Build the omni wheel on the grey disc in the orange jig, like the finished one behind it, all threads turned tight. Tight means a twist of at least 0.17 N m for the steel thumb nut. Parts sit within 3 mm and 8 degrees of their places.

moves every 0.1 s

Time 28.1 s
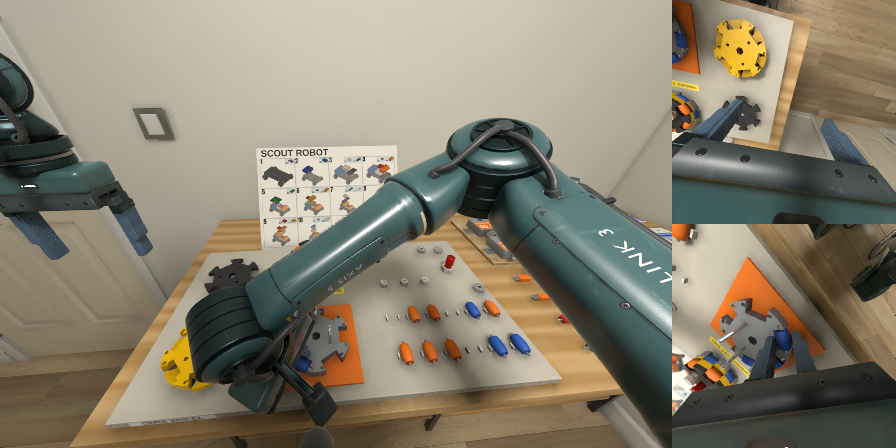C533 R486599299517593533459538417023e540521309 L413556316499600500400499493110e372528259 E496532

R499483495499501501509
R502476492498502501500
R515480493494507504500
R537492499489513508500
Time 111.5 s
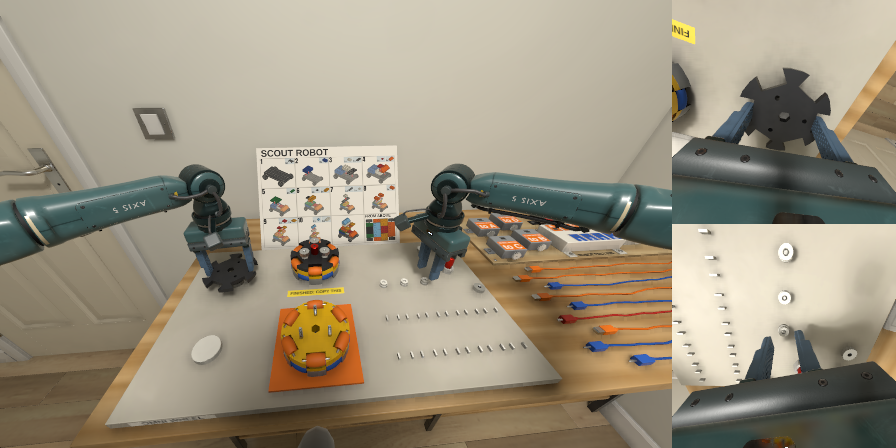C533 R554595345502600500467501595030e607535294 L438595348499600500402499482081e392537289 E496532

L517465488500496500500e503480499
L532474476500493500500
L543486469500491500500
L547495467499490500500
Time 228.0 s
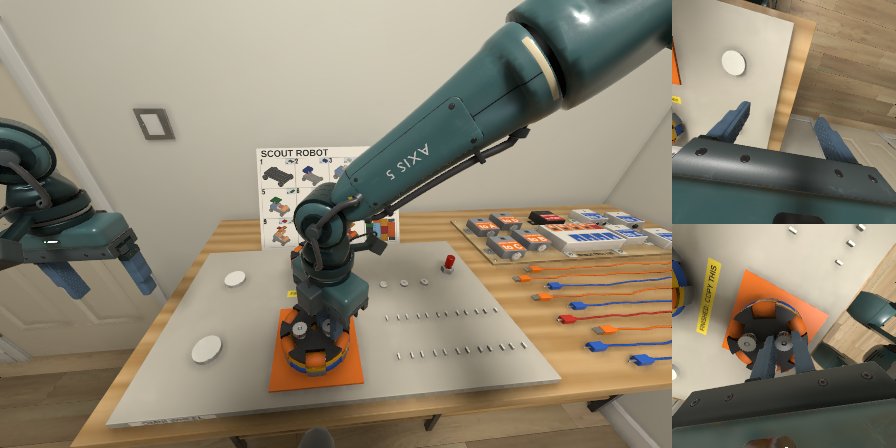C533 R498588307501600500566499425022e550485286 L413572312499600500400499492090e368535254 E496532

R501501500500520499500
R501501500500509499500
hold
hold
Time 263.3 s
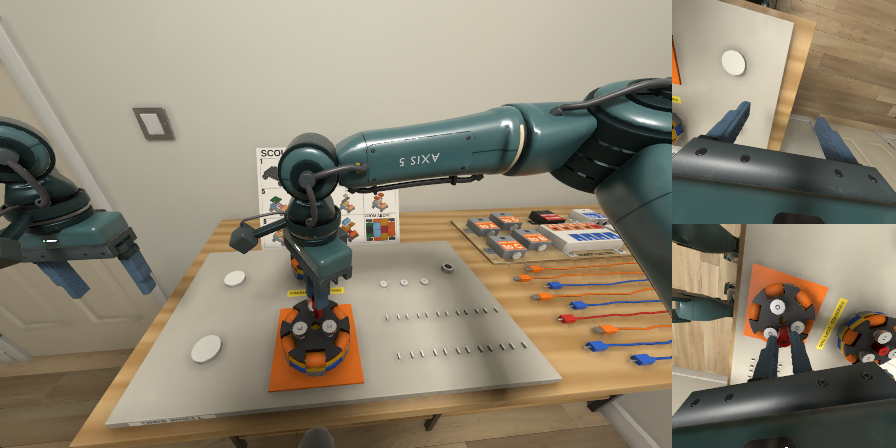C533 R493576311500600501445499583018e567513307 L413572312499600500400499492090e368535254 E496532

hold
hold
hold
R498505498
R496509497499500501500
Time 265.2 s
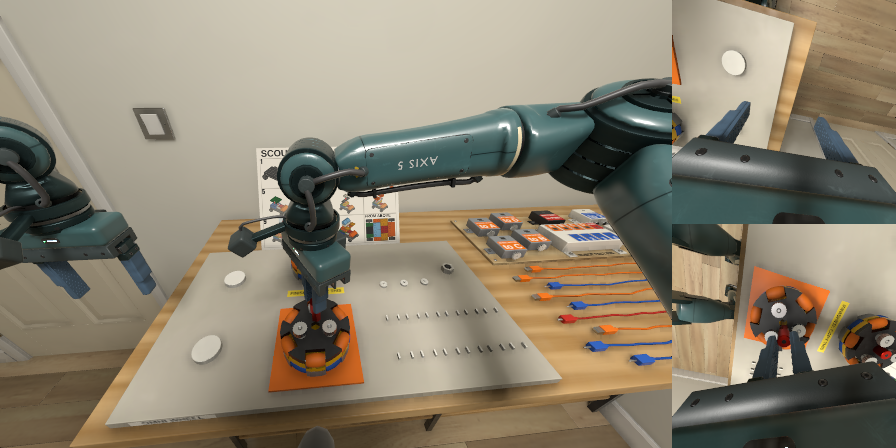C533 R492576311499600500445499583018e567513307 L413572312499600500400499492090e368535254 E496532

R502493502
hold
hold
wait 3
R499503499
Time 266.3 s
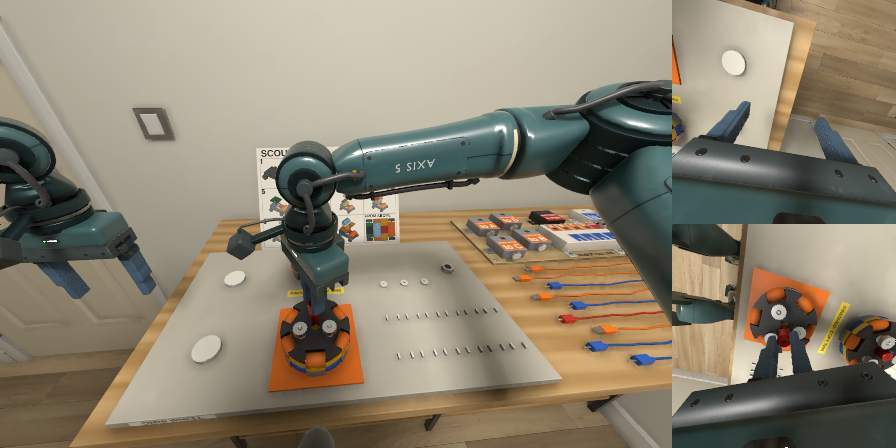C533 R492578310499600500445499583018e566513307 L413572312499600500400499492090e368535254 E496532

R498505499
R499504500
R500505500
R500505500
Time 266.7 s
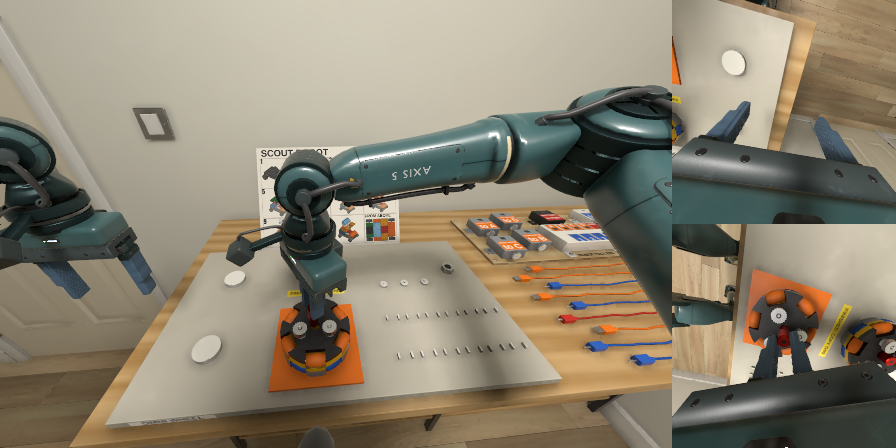C533 R491580310499600500445499583018e566514308 L413572312499600500400499492090e368535254 E496532

R500504500
hold
hold
R500497500
R501493500
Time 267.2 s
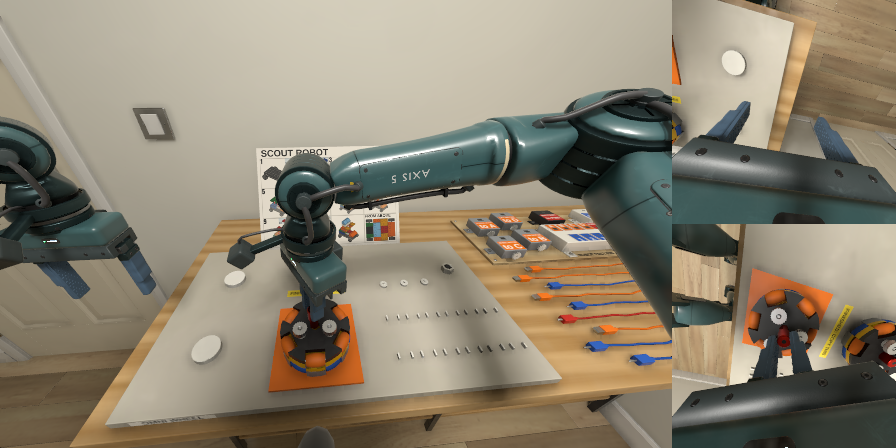C533 R491581310499600500445499583018e565515308 L413572312499600500400499492090e368535254 E496532

R502488501
R503486502
R503489502
R502493502
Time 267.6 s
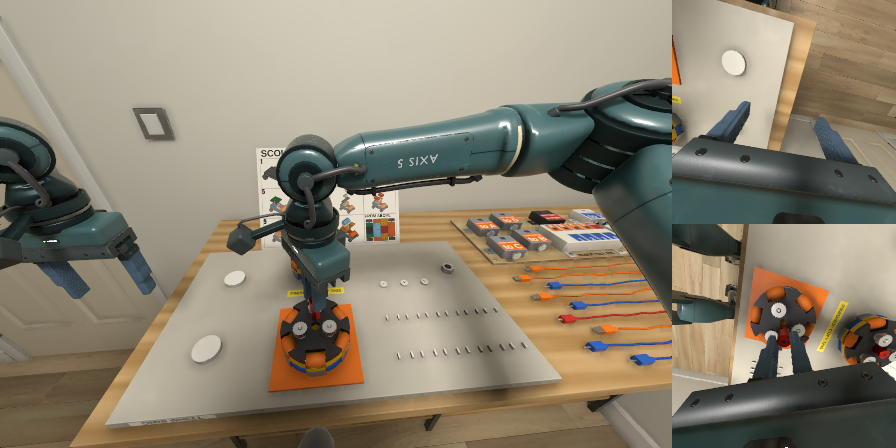C533 R492576311499600500445499583018e567513307 L413572312499600500400499492090e368535254 E496532

R501497501499500500500
R500499500
hold
hold
hold
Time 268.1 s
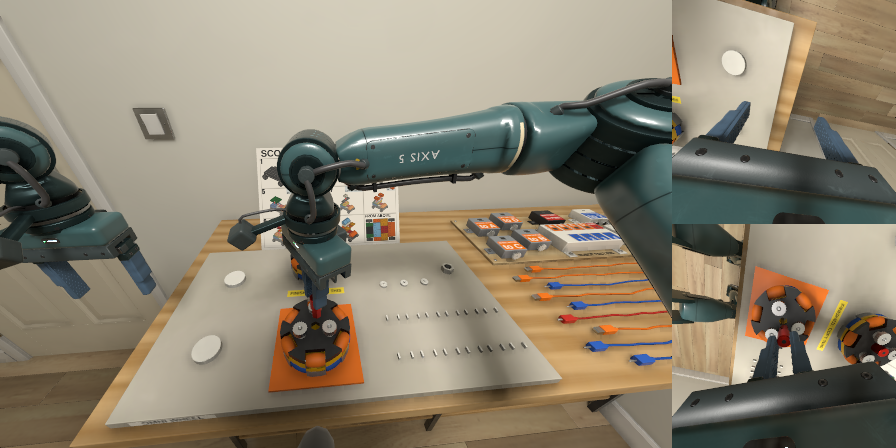C533 R493575311499600499445500583018e567513307 L413572312499600500400499492090e368535254 E496532

R499503500
R498506499
R498508498
R498509498501500499500
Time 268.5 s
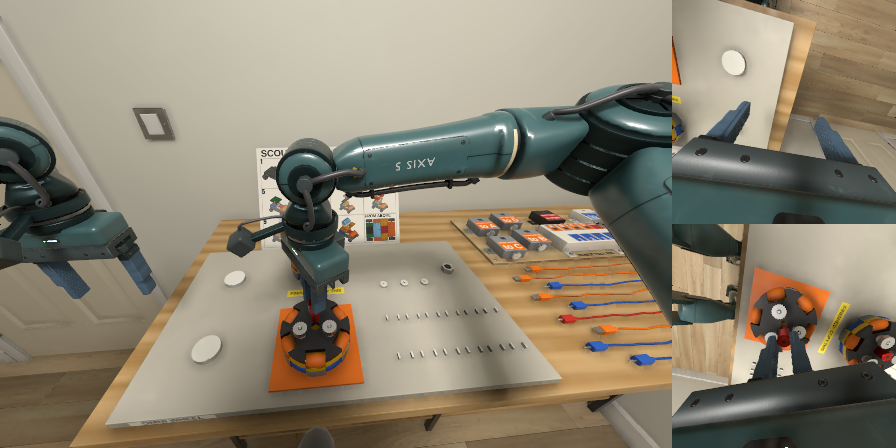C533 R492578310499600500445500583018e566514307 L413572312499600500400499492090e368535254 E496532

R498507499
R499504499
R500504500
R500505500
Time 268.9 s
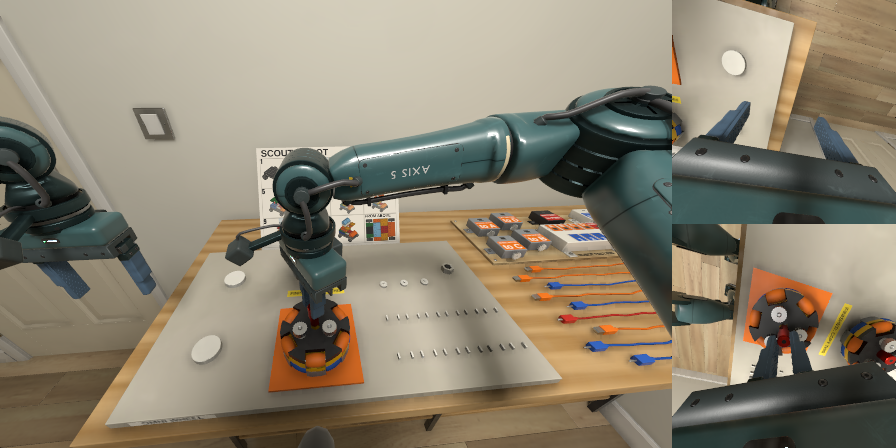C533 R491580310500600500445500583018e565514308 L413572312499600500400499492090e368535254 E496532

R500505500
R500504499
hold
R500501500
hold
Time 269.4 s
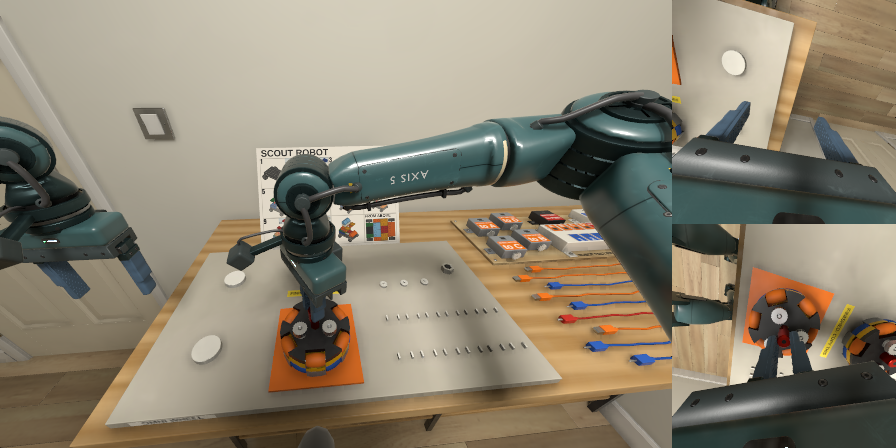C533 R491581310500600500445500583018e565515308 L413572312499600500400499492090e368535254 E496532

hold
R499503500
R499506500
R500510500
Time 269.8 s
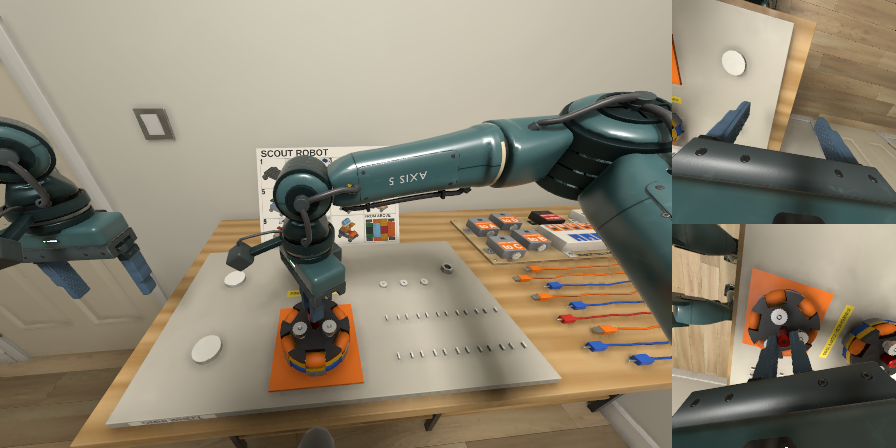C533 R491582310500600501445499583018e565515308 L413572312499600500400499492090e368535254 E496532

R501514500
R502515501
R502514502
hold
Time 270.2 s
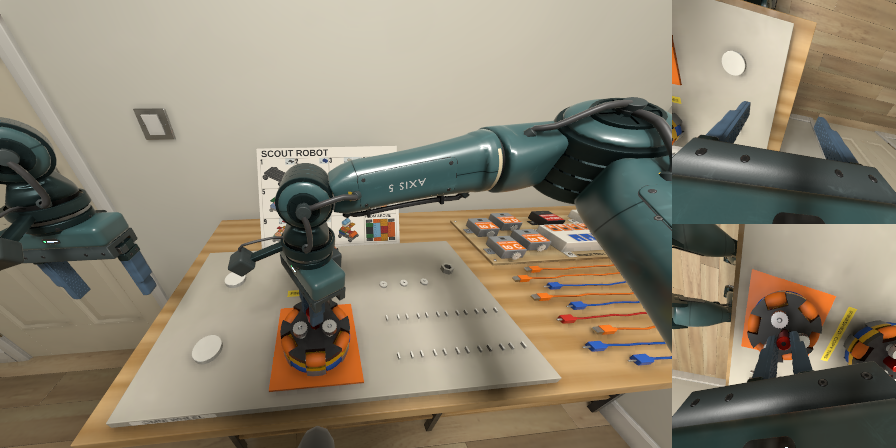C533 R491584310499600500445499583018e565517309 L413572312499600500400499492090e368535254 E496532

hold
hold
R502504502
R502499502e500496498
R502492502e501493497
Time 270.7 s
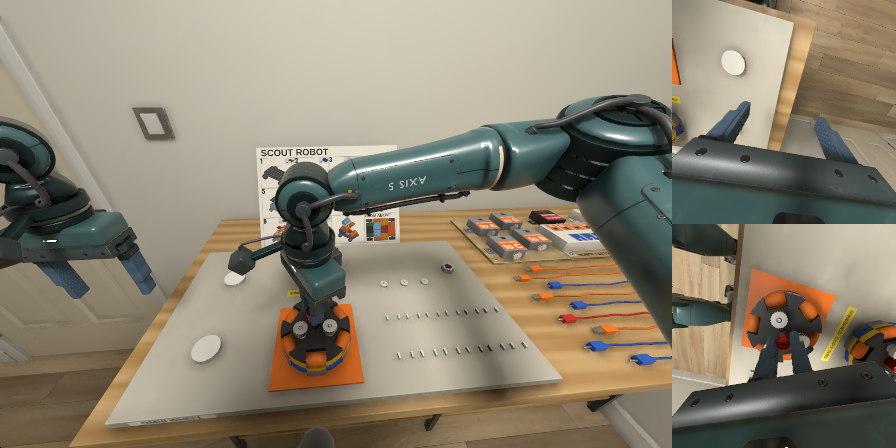C533 R491583310500600500445500583017e565516308 L413572312499600500400499492090e368535254 E496532

R502485501e502490496
R502482501
R503483502
R503487502
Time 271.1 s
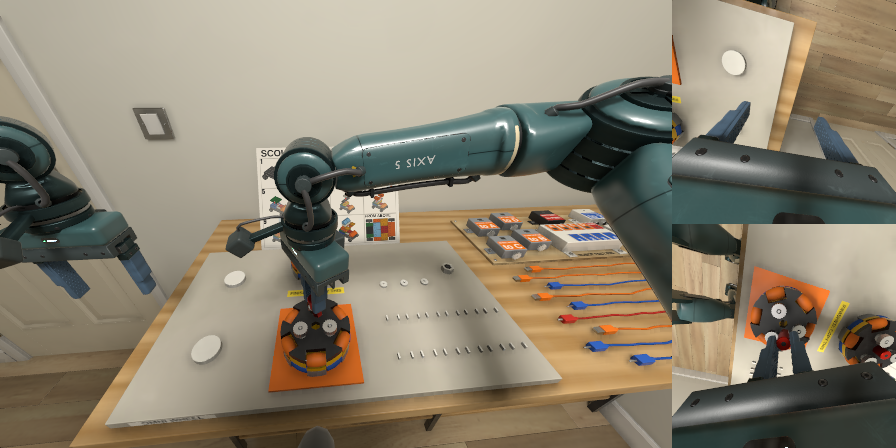C533 R492576311500600500445500583017e566513307 L413572312499600500400499492090e368535254 E496532

R502492501
hold
R500499501
hold
hold
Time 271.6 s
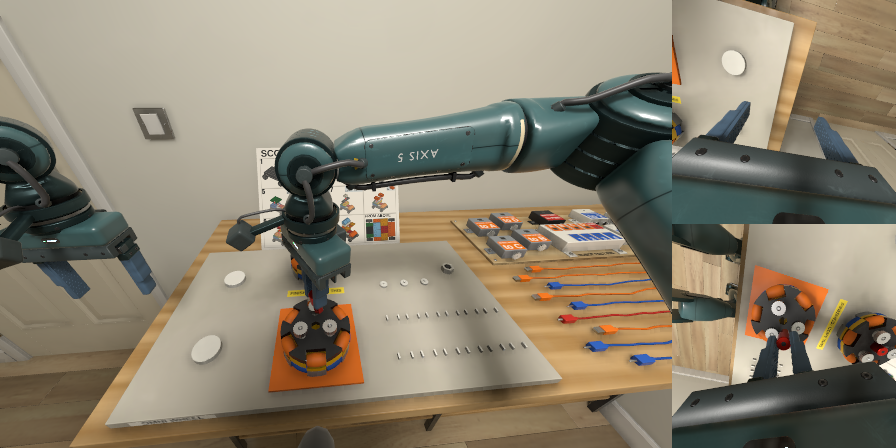C533 R493575311500600500445500583017e567512306 L413572312499600500400499492090e368535254 E496532

hold
R499504500499499498500
R498508499499499496500
R497510499499499495500
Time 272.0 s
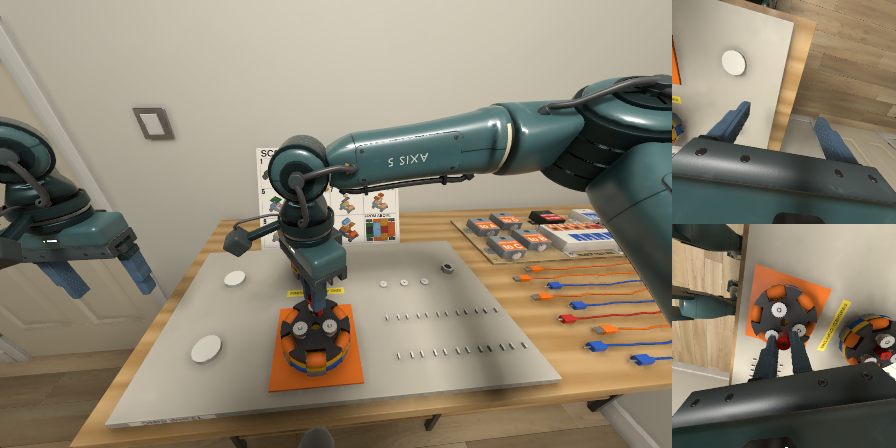C533 R492577311504600499444503583017e565512307 L413572312499600500400499492090e368535254 E496532

R497510499499500494500
R498508499499500495500
R499505499499500497500
R499504500
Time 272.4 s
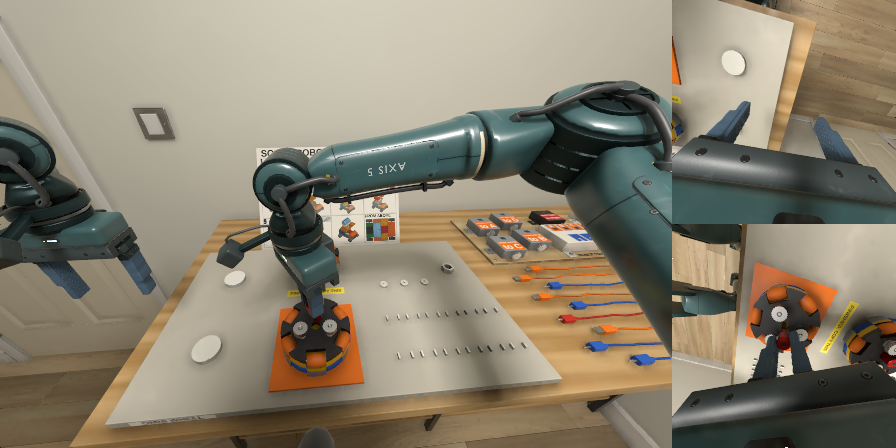C533 R491580310510599498444508583017e560513308 L413572312499600500400499492090e368535254 E496532

R500505500
R500505500
R500504500
R500503500
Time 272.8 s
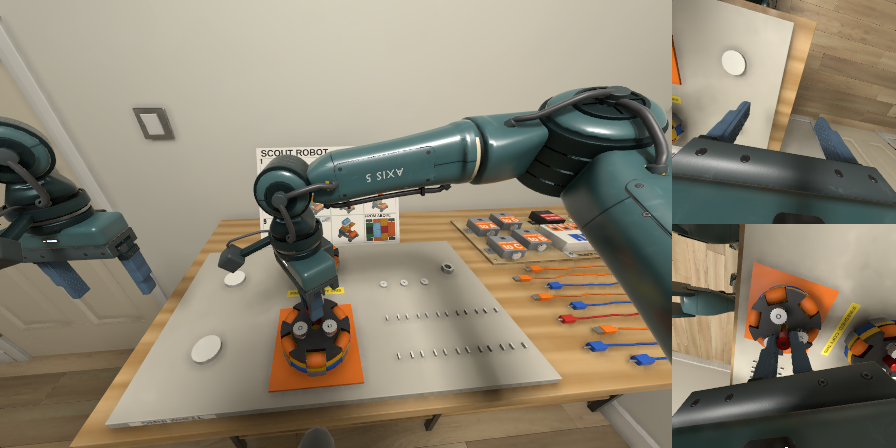C533 R491582311510599498444507583017e559514308 L413572312499600500400499492090e368535254 E496532

hold
hold
hold
R500503500
R500506500
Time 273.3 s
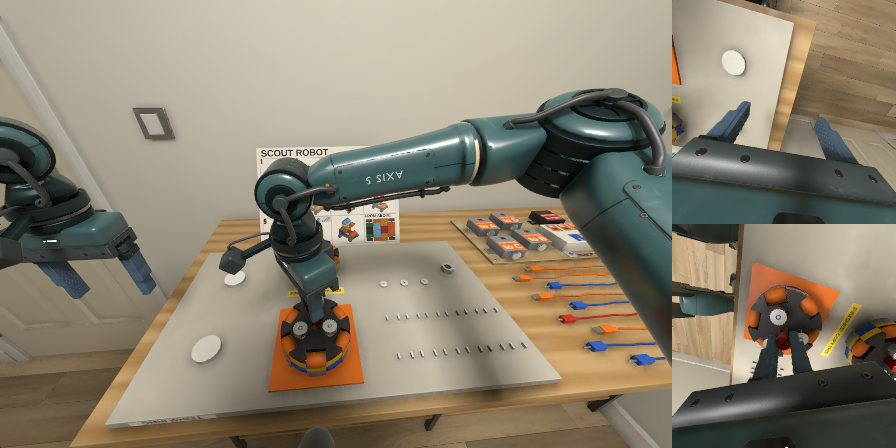C533 R491583311510599498444508583017e559515308 L413572312499600500400499492090e368535254 E496532

R500508500
R500509500
R500510500
R500512501
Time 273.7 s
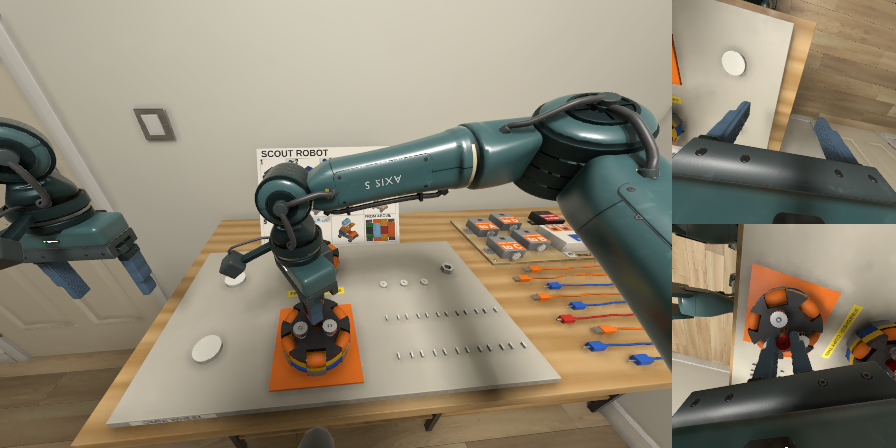C533 R491584311510600498444507583018e559516309 L413572312499600500400499492090e368535254 E496532

hold
hold
hold
R503505502
R503499502
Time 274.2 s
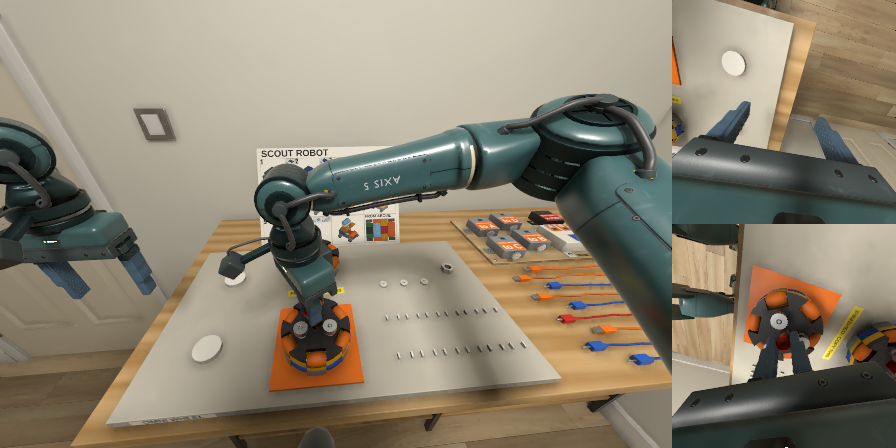C533 R491584310509600497444507583018e559516309 L413572312499600500400499492090e369535254 E496532

R503493502
R501486502
R501482501
R503483502
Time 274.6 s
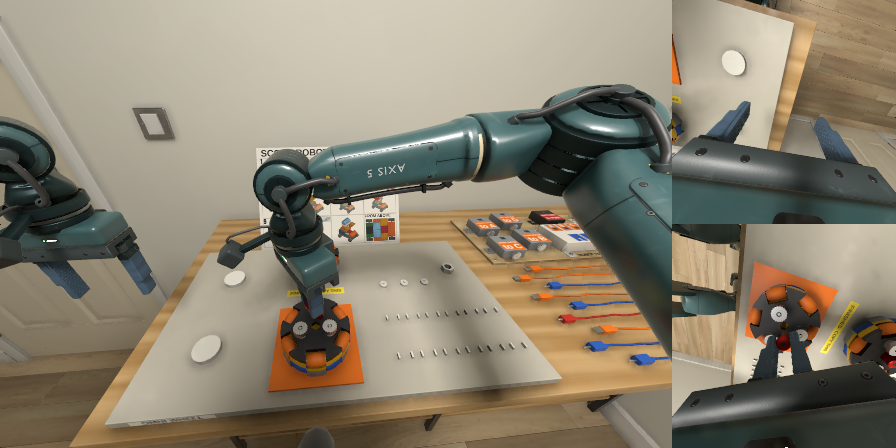C533 R492579311510599498444508583018e560514308 L413572312499600500400499492090e369535254 E496532

R503487502
R502492502
R501497501
hold
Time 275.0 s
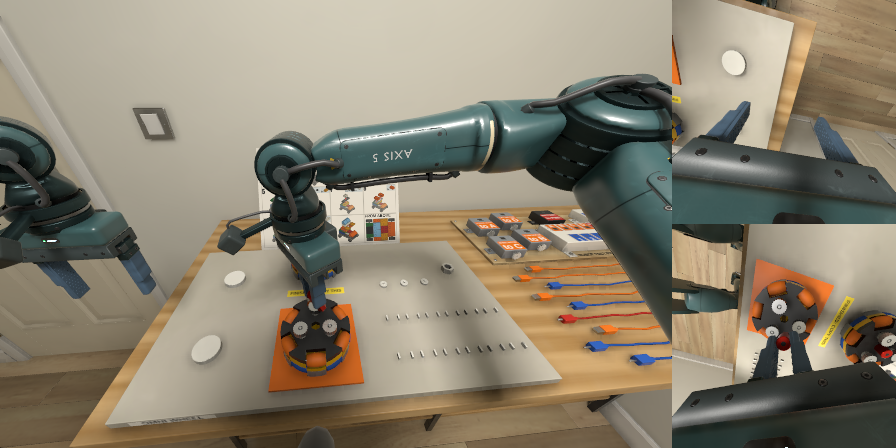C533 R492575311510599498444508583018e561512307 L413572312499600500400499492090e368535254 E496532

hold
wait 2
R499502499496500505500
R498505498492500510500
R498507498490500513500e522516504
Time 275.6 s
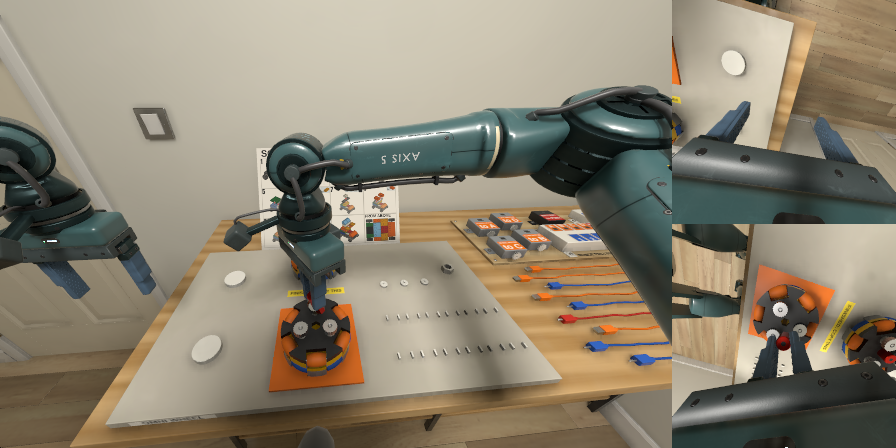C533 R492576311503600492444508582018e565515308 L413572312499600500400499492090e368535254 E496532

R498507497490501514500
R498506497490501514500
R498506498490501514500
R498505498491501512500
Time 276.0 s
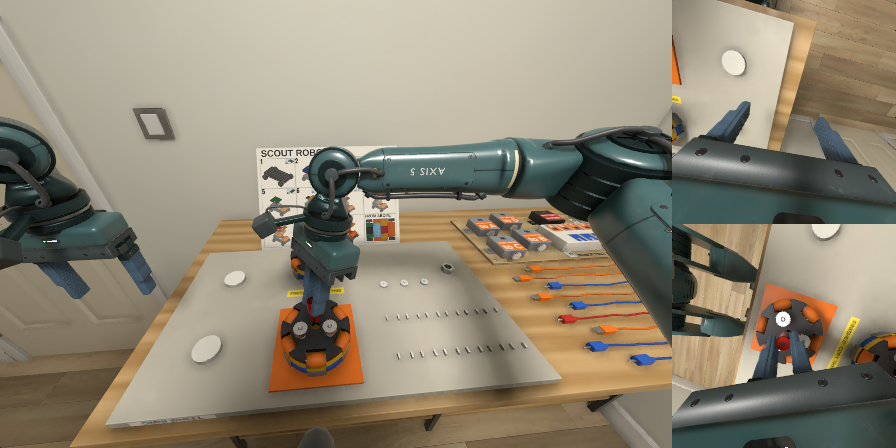C533 R491579310482596477443509582018e575524309 L413572312499600500400499492090e368535254 E496532

R499504498493500509500
R499504499496500506500
R500505500
R500505500
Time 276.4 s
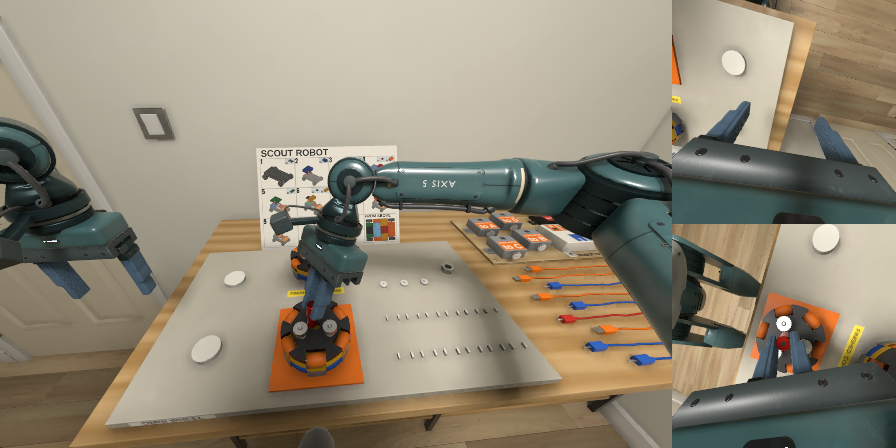C533 R491581309472592471442509581018e579529309 L413572312499600500400499492090e368535254 E496532

R500505500
hold
hold
hold
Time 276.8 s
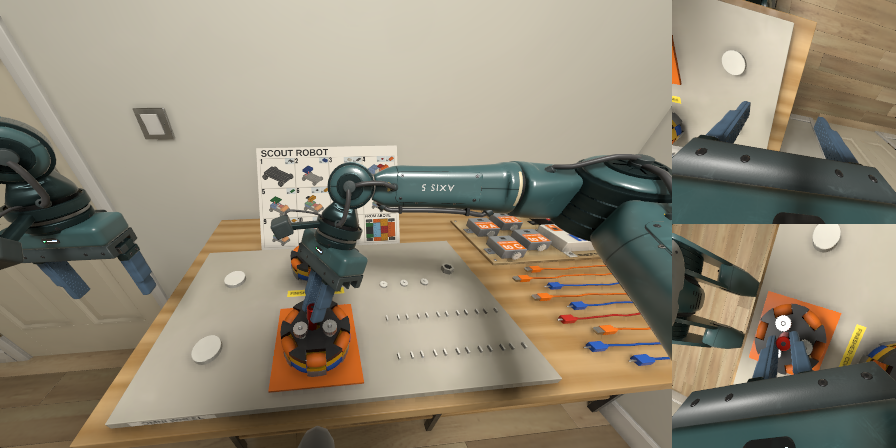C533 R491583309473592471442509581018e579530310 L413572312499600500400499492090e368535254 E496532

R500503500
R500506500
R500508500
R500508500
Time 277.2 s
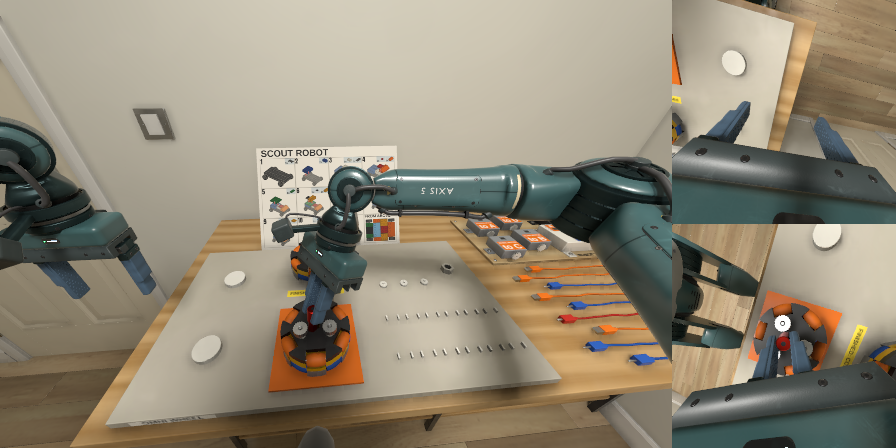C533 R491584309472592471442508581018e579531310 L413572312499600500400499492090e368535254 E496532

R500510500
R500512500
hold
hold
R500507500
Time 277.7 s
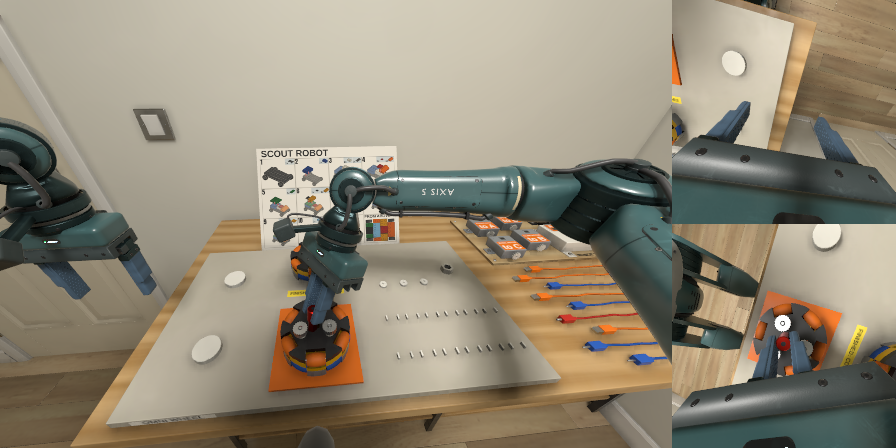C533 R491584309472591471442508581018e579531310 L413572312499600500400499492090e368535254 E496532

R500502500
R500496500
R500489500
R501484501
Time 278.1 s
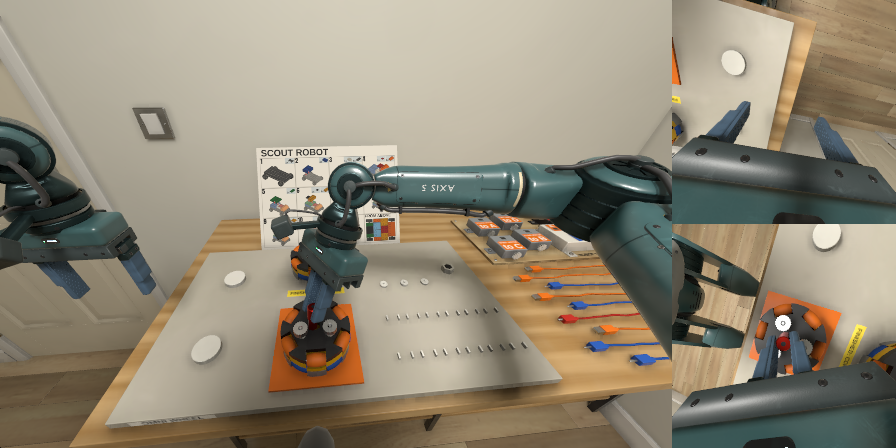C533 R491582309473592471442509581018e579530310 L413572312499600500400499492090e368535254 E496532

R503484502
R503489502
R502493501
hold
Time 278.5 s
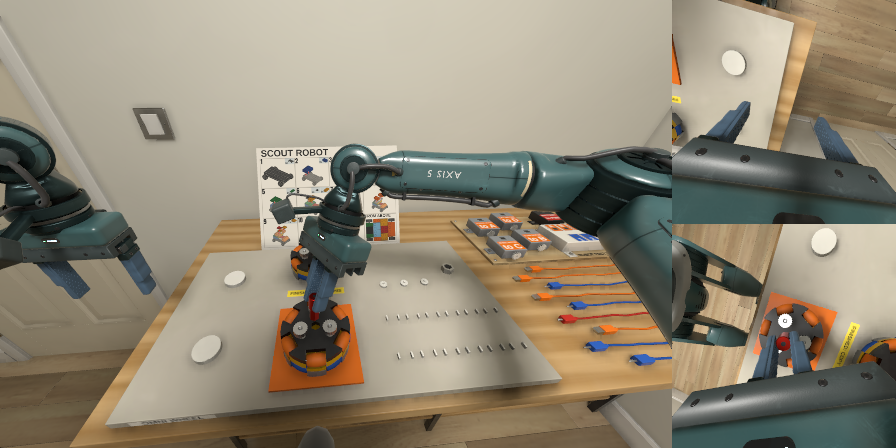C533 R492577310473592471442509581018e580528309 L413572312499600500400499492090e368535254 E496532

hold
hold
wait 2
R500501500502492499500e494497501
R499503500504483499500
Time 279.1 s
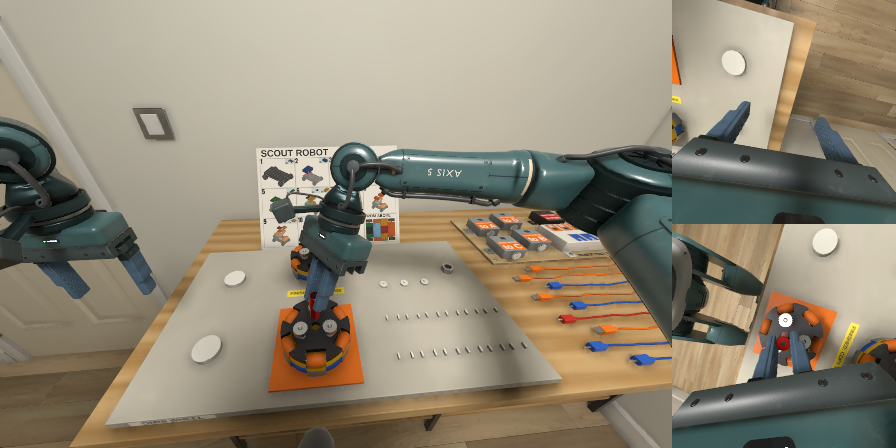C533 R492577310474592471439508579018e579527309 L413572312499600500400499492090e368535254 E496532

R499504500506478499500
R500505499506476499500
R500504500506475499500
R499505500506475499500
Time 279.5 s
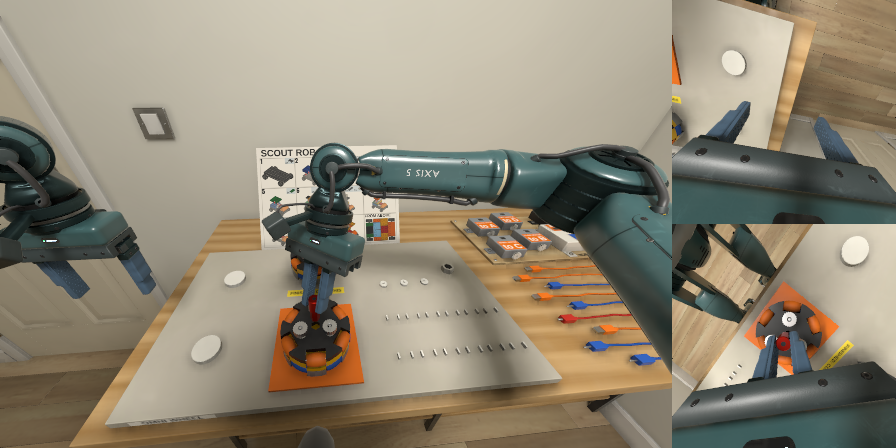C533 R492578310486595472415504553018e572528311 L413572312499600500400499492090e368535254 E496532

R499505500505475500500
R500505500503474500500e489500502
R500506500501474500500
R500506500501475500500
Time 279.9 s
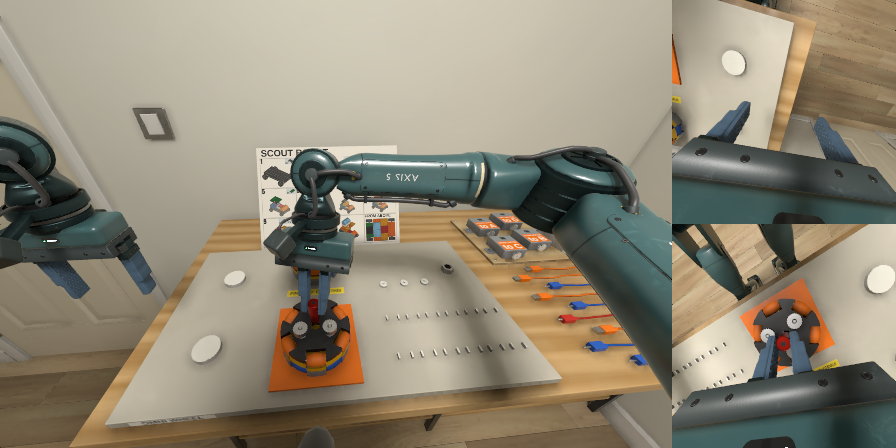C533 R492580310496596473402502521018e566529312 L413572312499600500400499492090e368535254 E496532

R500505500500480500500
R500503500500486500500
R500502500500493500500
hold
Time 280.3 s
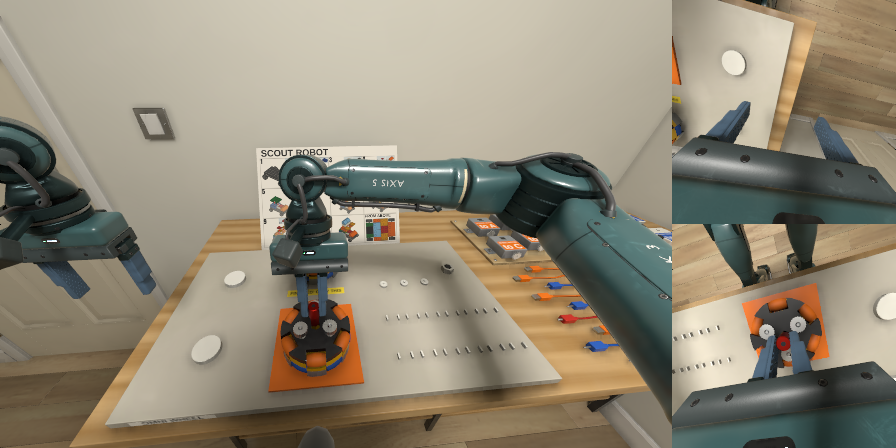C533 R492582310504596473400502494018e563531313 L413572312499600500400499492090e368535254 E496532

hold
R500500500500500500500
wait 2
R501501500
R501502500499500501500
R501503500
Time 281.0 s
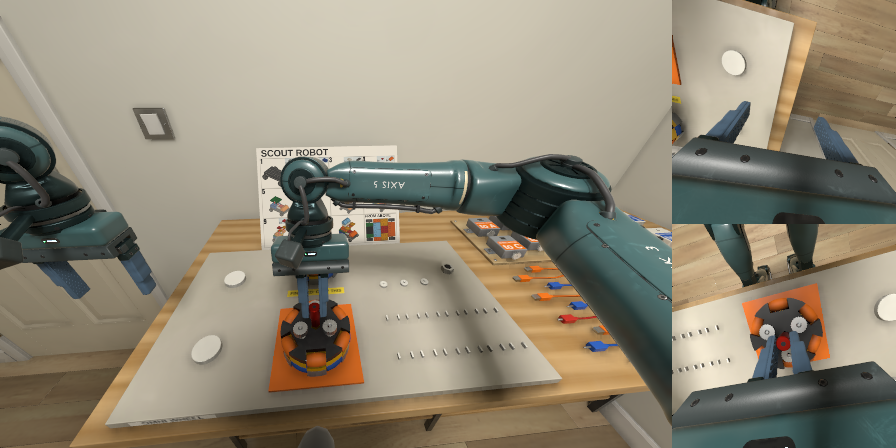C533 R492583310503596472400501494018e564531313 L413572312499600500400499492090e368535254 E496532

R500503500
R500504500
R500504500
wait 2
R500503500
R500504500
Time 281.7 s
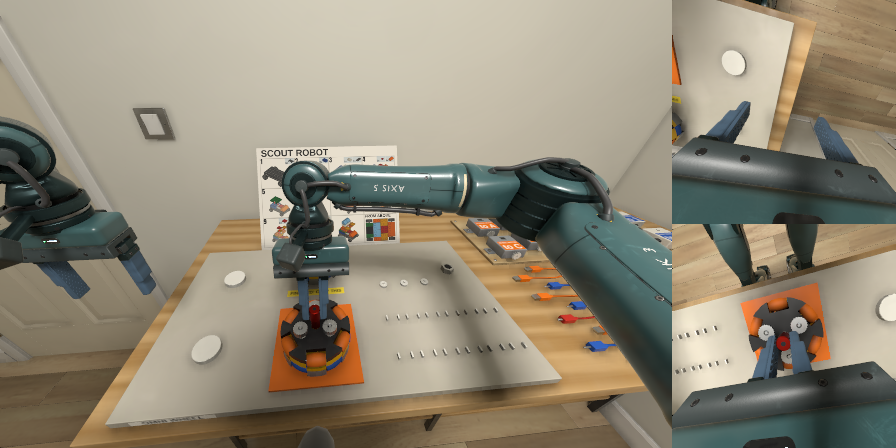C533 R492584310503596472400501494018e564532313 L413572312499600500400499492090e368535254 E496532

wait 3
R501502500
R501499500500501500500
R501499500500506500500
R500499500500511500500
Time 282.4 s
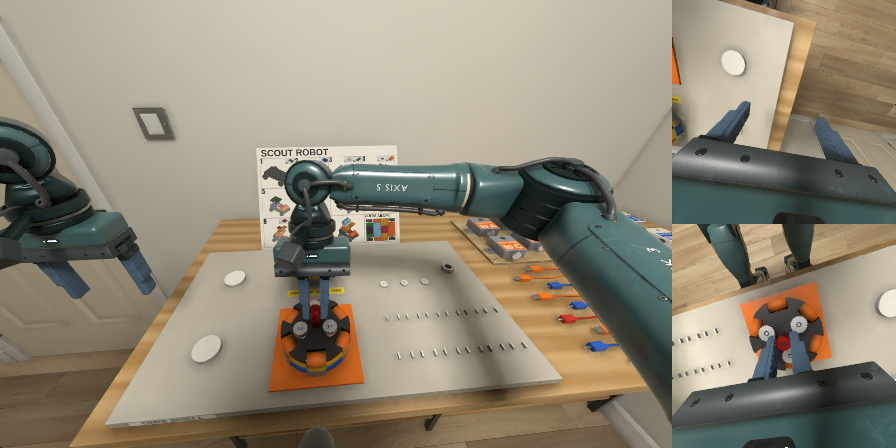C533 R492584310501596472400501500018e565532313 L413572312499600500400499492090e368535254 E496532

R500500500500510500500
R500502500500507500500
R500503500500504500500
R500504500
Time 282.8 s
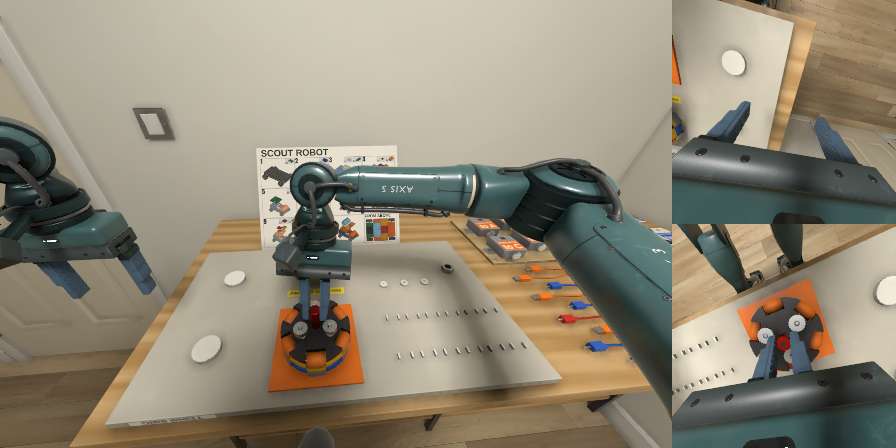C533 R492585310498596472400501509018e567532313 L413572312499600500400499492090e368535254 E496532

R500503500
hold
hold
R501502500
R501503500
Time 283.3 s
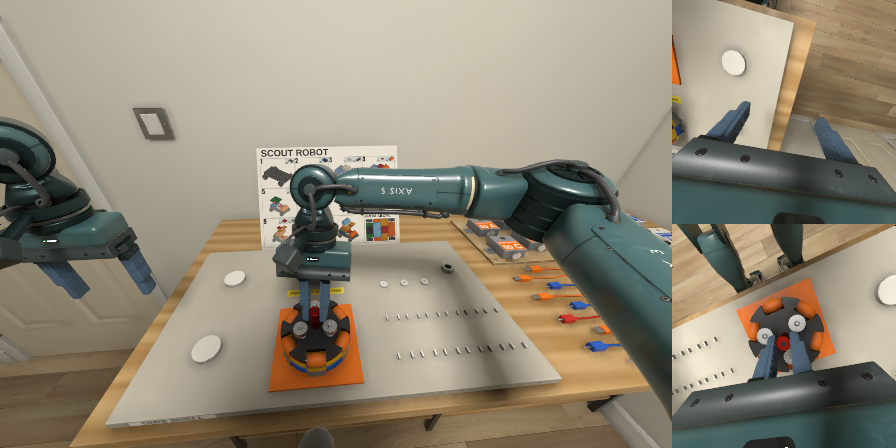C533 R492585310498596472400501509018e567533313 L413572312499600500400499492090e368535254 E496532

hold
R500501500
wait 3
R501501500
R501501500500500500510
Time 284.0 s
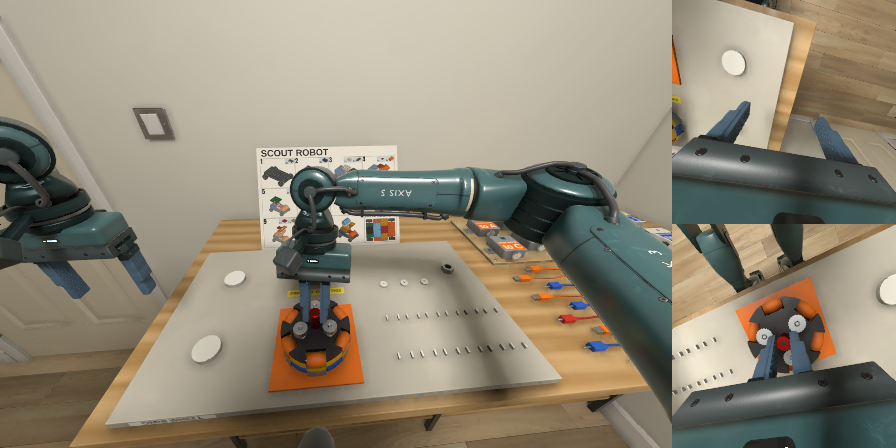C533 R492586310498596472400501509018e567533313 L413572312499600500400499492090e369535254 E496532

R501501500500500500506
R500501500
hold
hold
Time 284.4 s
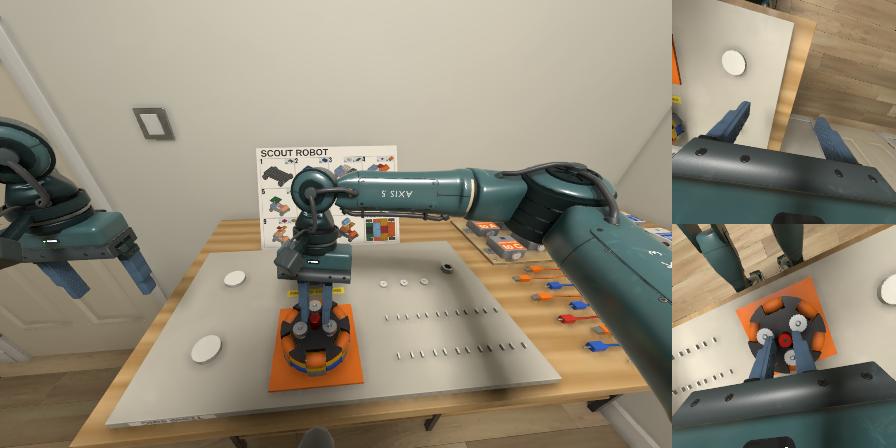C533 R492587310498596472400501509024e567533313 L413572312499600500400499492090e368535254 E496532

hold
hold
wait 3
R500494500500500500508
R501487500
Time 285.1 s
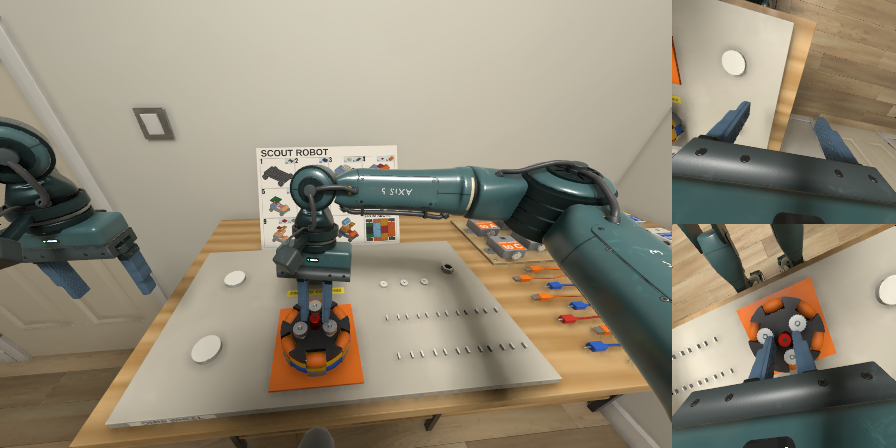C533 R492586310498596472400501509024e566533313 L413572312499600500400499492090e368535254 E496532

R502479503
R507475506501499500500e506484496
R524480508503498500500
R541490509506497500500
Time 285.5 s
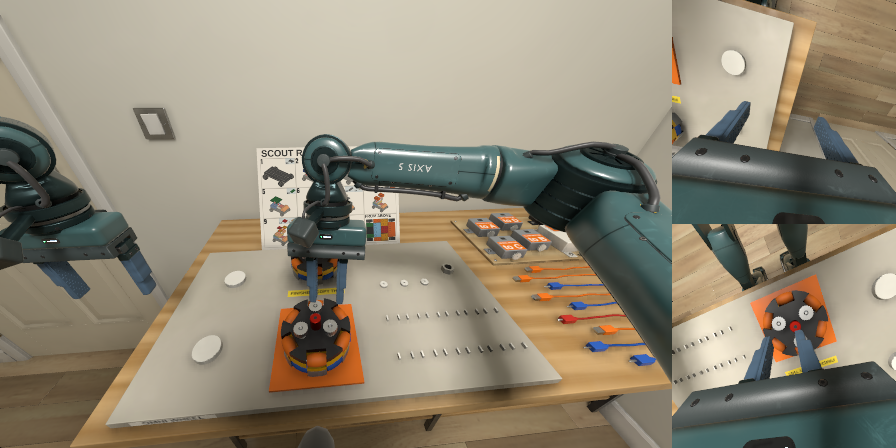C533 R499576312499597475400501507032e571528311 L413572312499600500400499492090e369535254 E496532

R550495510507496500500
R551495510507496500500
R551495509507496499500
R551495509506496499500e542499478
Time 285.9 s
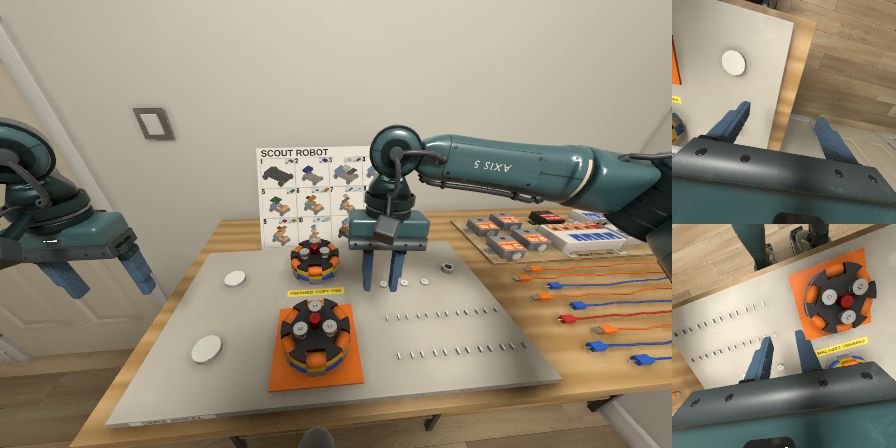C533 R522574316500599486400500501032e590528304 L413572312499600500400499492090e368535254 E496532

R551496510506496500500e541501475
R551496510507496500500e539504473
R549495509507496499500e535503472
R544495508506497499500
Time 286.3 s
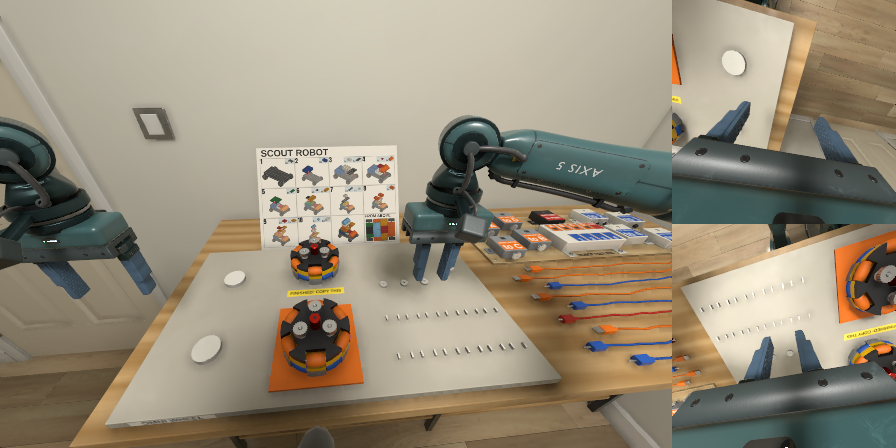C533 R541572320500600494400500496032e608529292 L413572312499600500400499492090e368535254 E496532

R534497506505497499500
R524498505503498499500
R515498503502499500500
R508499502
